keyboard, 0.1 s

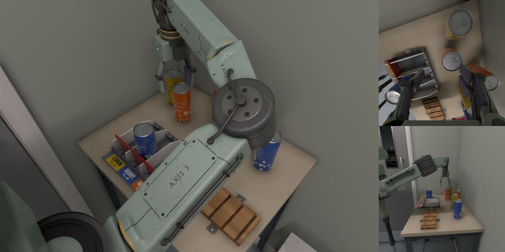R -46 469 629, 0 100 -1, 88 0 48, 76. Base. Camera 645, -1 72 69, 100 1 0

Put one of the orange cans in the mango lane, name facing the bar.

> d4 f3 w7 e2
